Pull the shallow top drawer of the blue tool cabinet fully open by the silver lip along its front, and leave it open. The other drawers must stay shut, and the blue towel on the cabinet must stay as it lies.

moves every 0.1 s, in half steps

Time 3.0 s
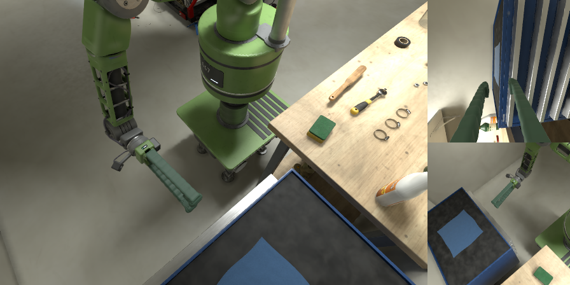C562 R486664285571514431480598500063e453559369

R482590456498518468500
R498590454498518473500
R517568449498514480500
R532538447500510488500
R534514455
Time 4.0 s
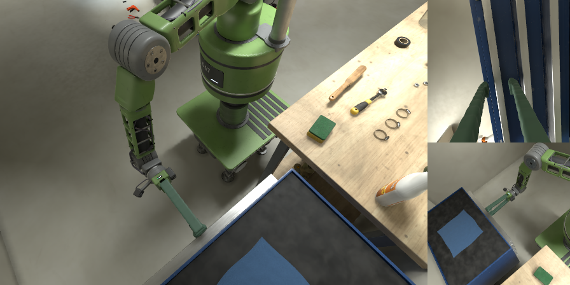C562 R491682269564500424500600500063e458591359

R501500498500500500472
R512500488
R522500476500500500460
R517500480500502500460
R506500494500502500460
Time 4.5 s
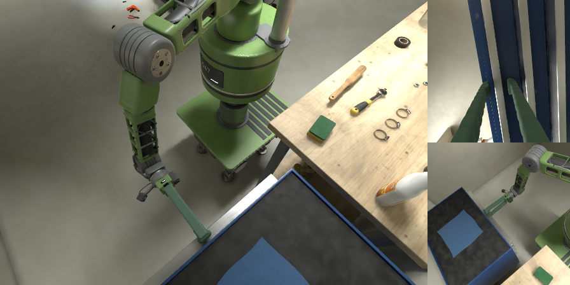C562 R495682266564500423500600500050e461591356

R500498500500500500460
R498500499500500500460
R500500500500500500463
hold
hold
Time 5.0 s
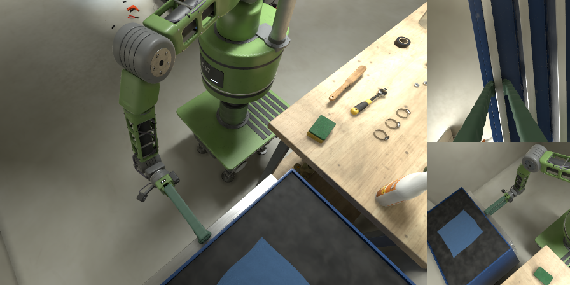C562 R495681266564500423500600500022e461591356

hold
hold
R499502502
R493502507
R488502516
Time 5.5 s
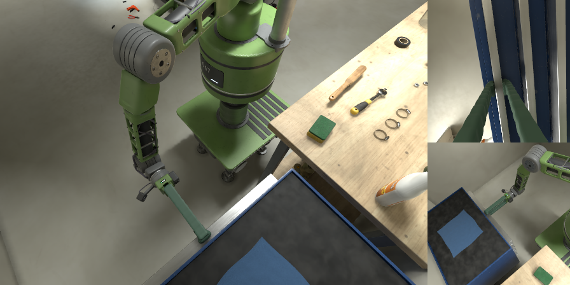C562 R494681266564499423500600499021e461591356

R475502529
R462502547
R445502567
R438502575
R440502571
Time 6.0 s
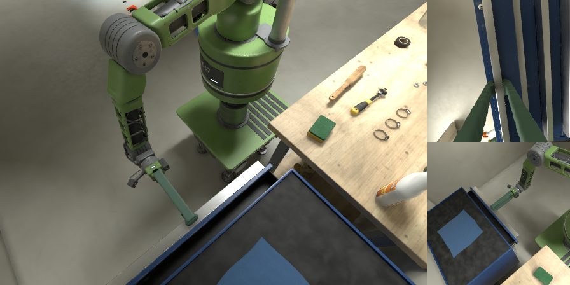C562 R483681279564499423500600499021e452591364

R440502571
R437502576
R436502578
R437502576
R437502576
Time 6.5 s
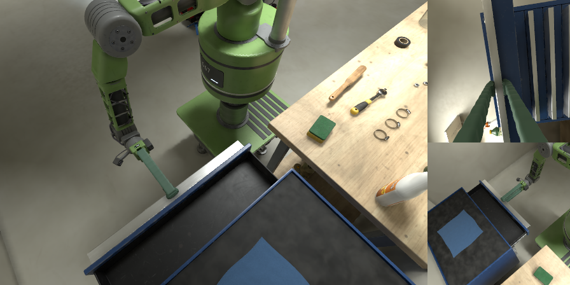C562 R466681299565499424500600499021e438590378

R437502576
R437502576
R437502576
R437502576
R435502575
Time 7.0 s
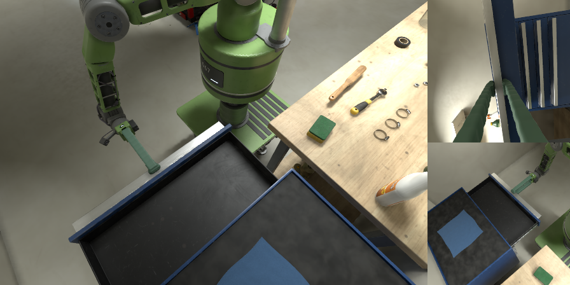C562 R451681318565499424501600499021e428592396

R438502575
R443502566
R451502557
R462502543
R470502533
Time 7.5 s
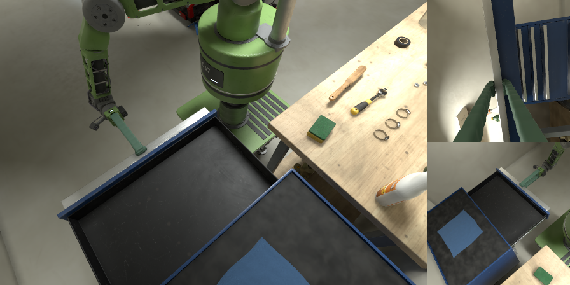C562 R437681336565499424501600499021e422595410

R478502524
R483502520
R488502512
hold
hold
